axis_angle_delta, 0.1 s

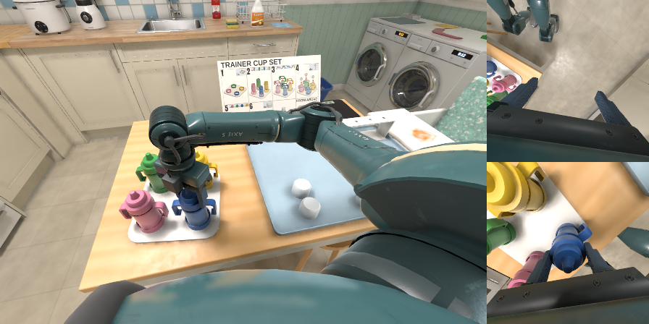R 407 -82 114, 0 0 -100, -84 -55 0, 60. L 261 361 372, 0 0 -100, 0 100 0, 110. Base. Head -32 45. Camera 98 -43 524, 60 -37 -71, -53 -85 0

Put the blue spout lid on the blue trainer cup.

right position: 0.0 0.0 -0.2; rotation: 0.00 0.00 -1.00 17.5; gripper: 5.1
left position: 0.0 0.0 0.0
base: 0.0 0.0 0.0
